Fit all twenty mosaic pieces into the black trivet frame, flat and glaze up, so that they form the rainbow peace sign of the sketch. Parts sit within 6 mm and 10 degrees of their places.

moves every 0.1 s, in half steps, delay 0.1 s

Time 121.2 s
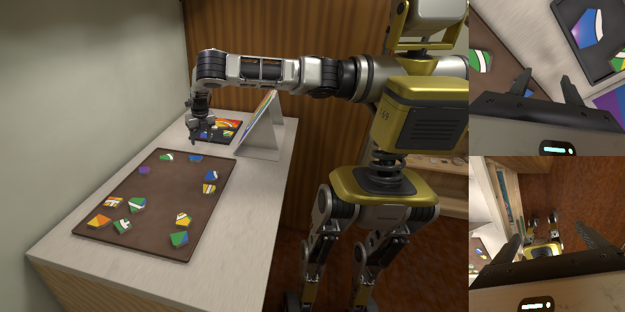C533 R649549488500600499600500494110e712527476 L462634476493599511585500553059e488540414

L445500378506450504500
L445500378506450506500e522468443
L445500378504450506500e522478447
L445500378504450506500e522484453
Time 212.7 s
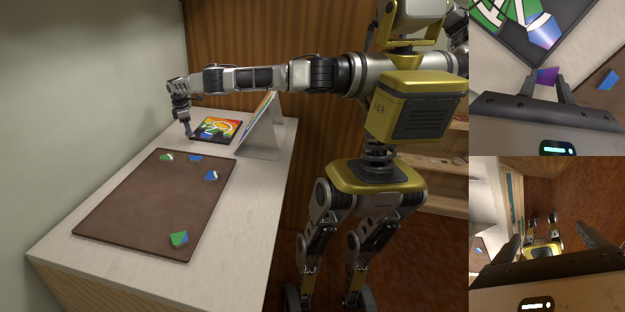C533 R640549504500600499600500506110e704527501 L452633504515599500507499400037e488560450

L524506540502560500500
L516510527500542500500
L510512516500524500500
L505512507500510500500
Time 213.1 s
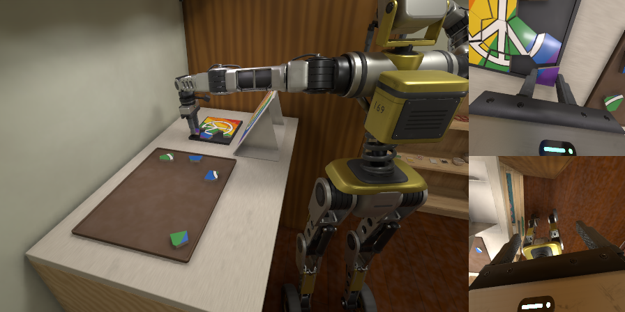C533 R640549505500600499600500506110e704527501 L456635511515599496473500404037e490562458

L502506502500504500500
L500502500
hold
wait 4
L498504502
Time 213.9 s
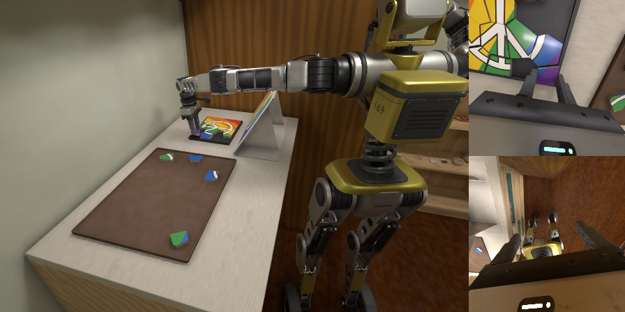C533 R640549504500600499600500506110e704527501 L456636511515599496471500404037e491563458

L497512504
L501518504
L502518500
L498512498
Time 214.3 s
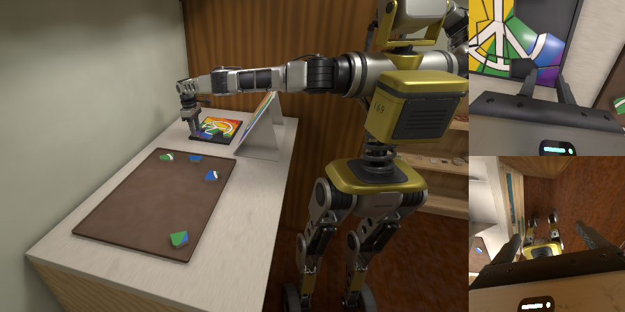C533 R640549505500600499600500506110e704527501 L456640512515599495471500404037e492565460

L498506500
hold
hold
L500502500500500500514
L500502500500500500506
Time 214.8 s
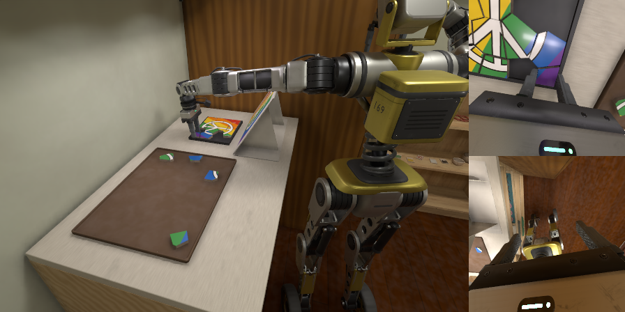C533 R640549504500600499600500506110e704527501 L456640512515599496471500404037e492565461

hold
hold
hold
hold
L500494500
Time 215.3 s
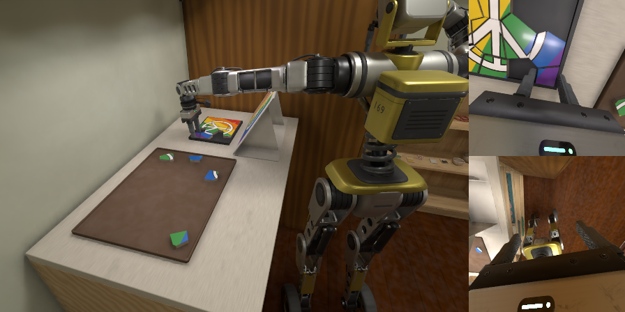C533 R640549504500600499600500506110e704527501 L456640511515599495471500404043e492565461

L500484498502498500500
L500476486502490502505
L501472470500478502504
L501476443500460502500
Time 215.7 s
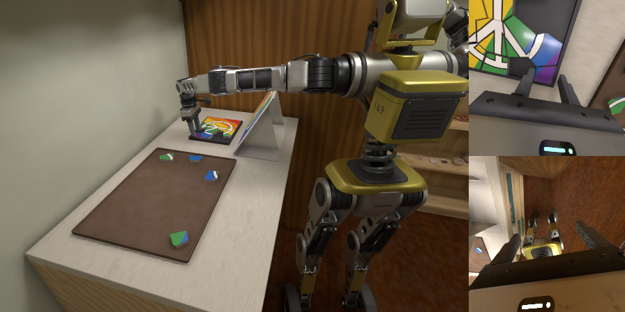C533 R640549504500600499600500506110e704527501 L456636508514599497479500402047e489561453

L502484419502442502500
L504492395500426502500
L506498382500414502504
L505500373500408502500
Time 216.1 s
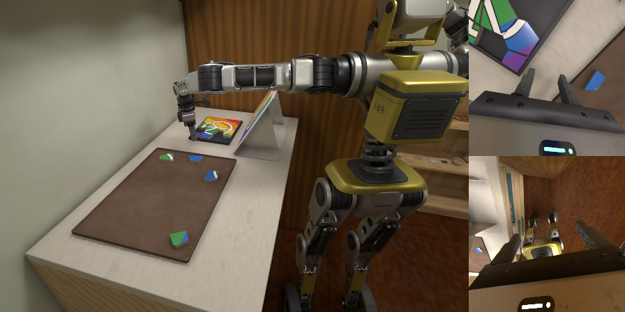C533 R640549504500600499600500506110e704527501 L457634487511599504533500406047e485550427

L506500369498406502506e521440392
L506500367498404502500
L506502369498404502508
L504500367496406499500
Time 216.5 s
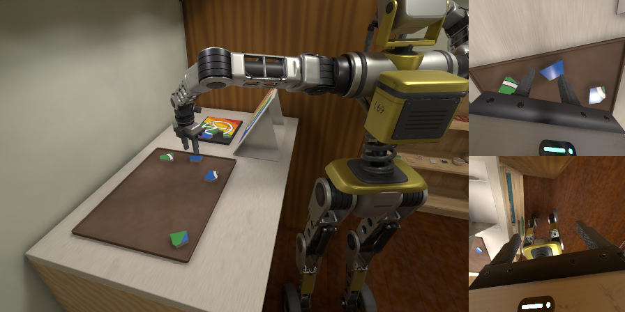C533 R640549504500600499600500506110e704527501 L458634457504600508588501452055e491537406

L504500369496406499500e537454443
L504500369496404499500e538462447
L504500367496406499500
L504500367494406499500
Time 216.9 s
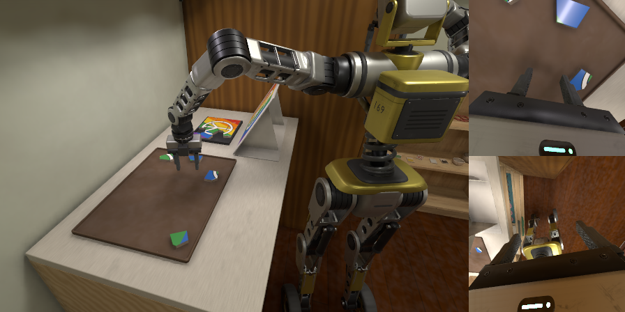C533 R640549504500600499600500506110e704527501 L459634428498600507597500523055e499527394

L506500369494406497504
L506500367496406497500
L504500367498406498497e530498464
L504500369498406498500e528506464
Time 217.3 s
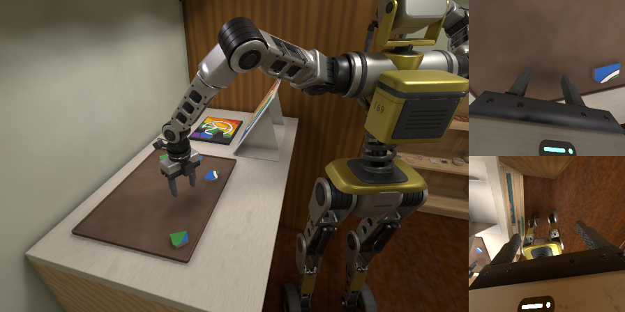C533 R640549504500600499600500506110e704527501 L460634398497600502557500582056e506524387

L506500371499408496500e523512469
L506500380499416496500e518514474
L504502393498426498500e514520478
L503506417498442498500e509522483
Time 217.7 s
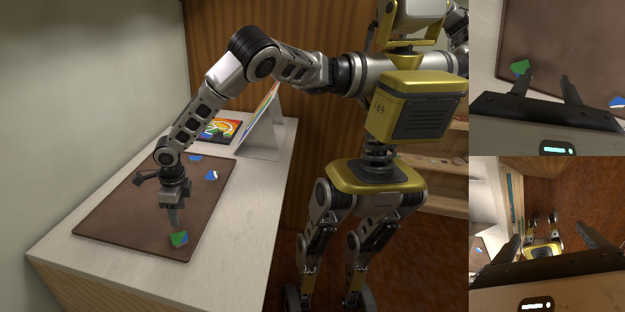C533 R640549504500600499600500506110e704527501 L461634371499600501494499600056e511527380

L503510442498458498500e504522488
L503510468498476498500
L500508486498490500500
L499504496
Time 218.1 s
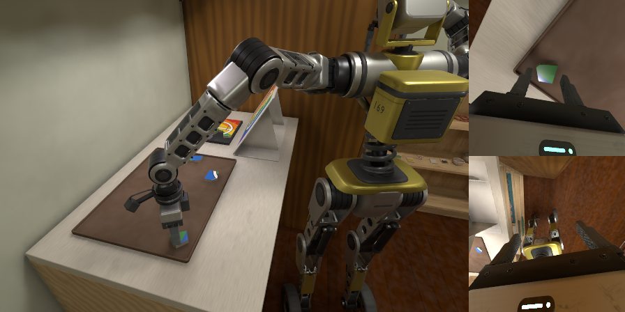C533 R640549504500600499600500506110e704527501 L461636363500600500473500596056e511531379

L500502498
hold
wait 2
L500506502
L502512502
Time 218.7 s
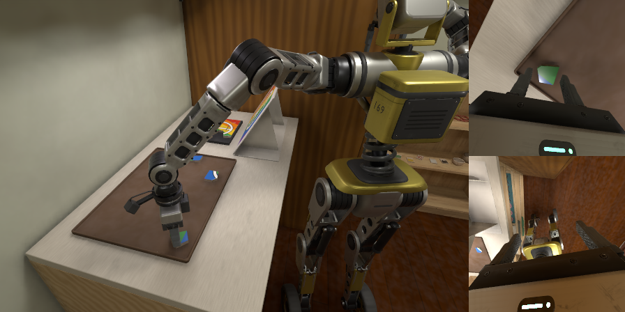C533 R640549504500600499600500506110e704527501 L461637363500600500473500596056e511532379

L502518500500502500500
L500520500
L500516500
L500508498
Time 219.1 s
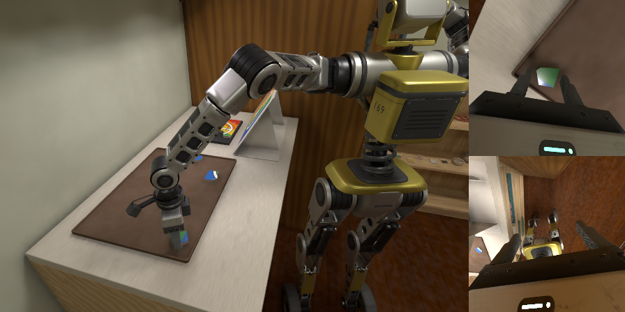C533 R640549504500600499600500506110e704527501 L461641363500600500474500596056e510535378

hold
hold
L500500500500500500480
hold
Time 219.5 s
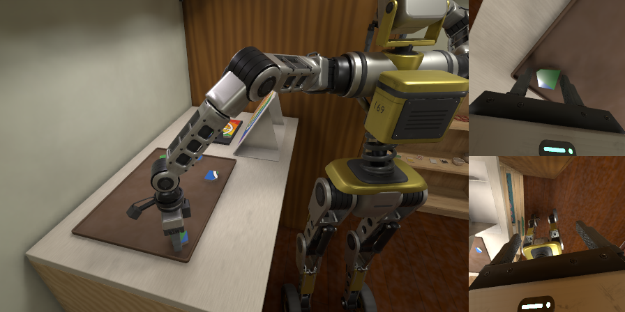C533 R640549504500600499600500506110e704527501 L461641363500600500474500596054e510535378

hold
hold
L500498500
L500490500500500500490
L500480500
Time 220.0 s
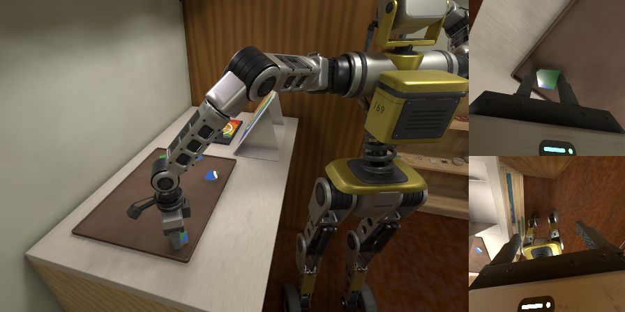C533 R640549504500600499600500506110e704527501 L461640363500600500474500596043e510534378

L500474500
L500472500
L500482502
L500494500
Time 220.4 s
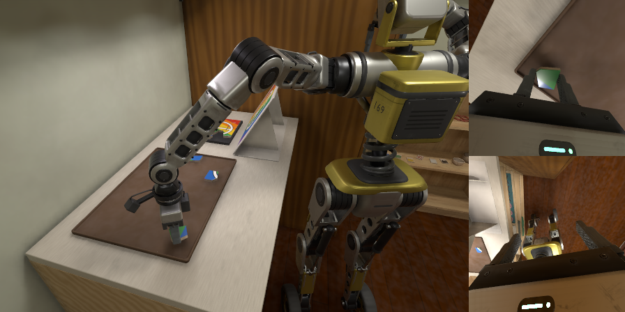C533 R640549504500600499600500506110e704527501 L461635363500600500474500596043e511530379

hold
hold
L499500504500502500500
L498500510500504500500
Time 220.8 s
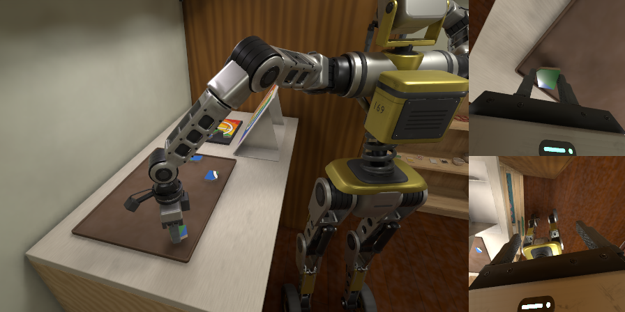C533 R640549504500600499600500506110e704527501 L461635363500600500474500597043e511530379

L492498527500510500500
L487498547500518500500
L479498572500530500500
L474498593500538500500
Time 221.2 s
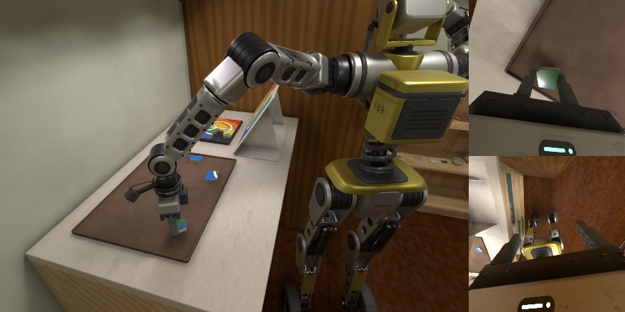C533 R640549504500600499600500506110e704527501 L458635373500600500488500599043e508528383

L471498611500544500500
L471498621500550500500
L475498626502552498500e469498544
L478498628502552498500e471502542
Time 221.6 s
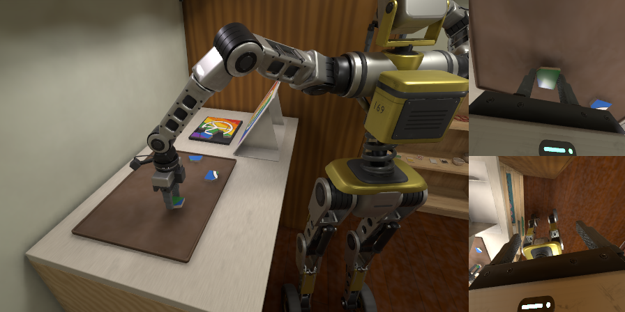C533 R640549505500600499600500506110e704527501 L452634399500600500525500597043e500526393

L484498629500550500500e471504546
L492498630500550500500
L502498630502552500500
L513498627502552500500
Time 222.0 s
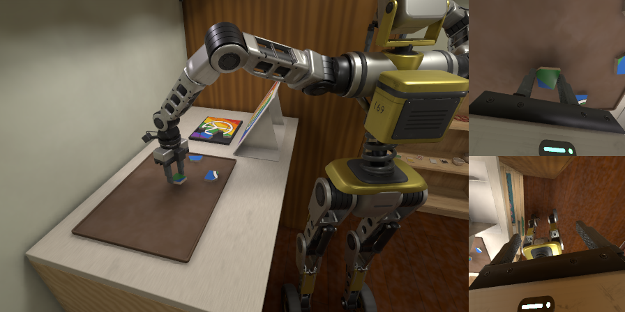C533 R640549505500600499600500506110e704527501 L451634428500600500561500579043e494527404

L523498627500550500500
L533500627500550500500
L542500622502552500500e483524532
L550500619502550500500e484532528
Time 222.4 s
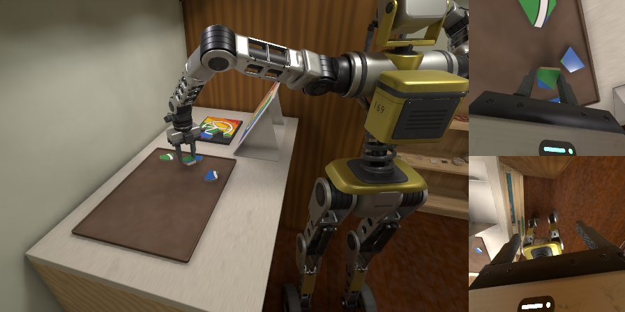C533 R640549505500600499600500506110e704527501 L458634456500600500587500549043e490531413

L559498616500550500500
L565500613500552500500
L570500610502552500500
L571500604500550500500
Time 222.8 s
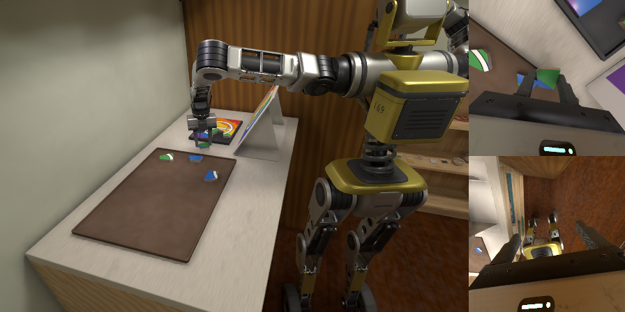C533 R640549505500600499600500506110e704527501 L472634482500600500599500511043e486540422

L569500594500546500500
L564502583502540498500
L550506566502532498500
L535510546500522500500
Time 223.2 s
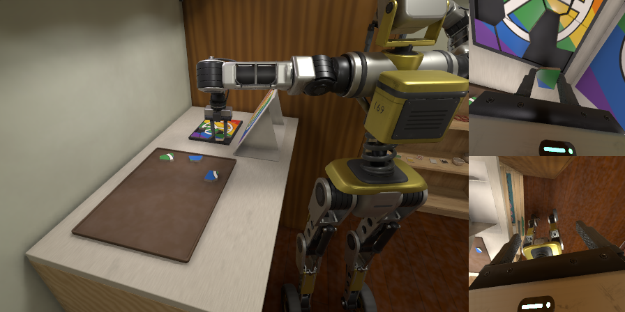C533 R640549505500600499600500506110e704527501 L486634500500600500598500480043e485553432

L520512525500512500500
L508510511500506500500
L504506503
L500502500
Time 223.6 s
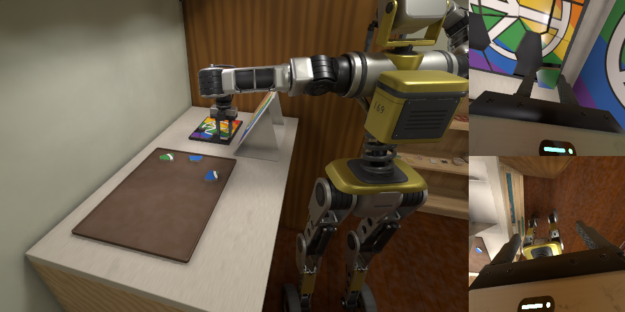C533 R640549504500600499600500506110e704527501 L489636504500600500597500474043e485557436

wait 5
L500502502
L501504504500502500500
L501506504
L502510502
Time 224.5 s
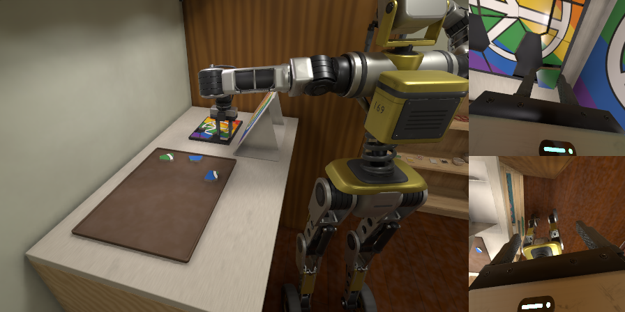C533 R640549504500600499600500506110e704527501 L489637504500600500596500473043e485558436

L502516500
L500518500
L500512500
L502506500
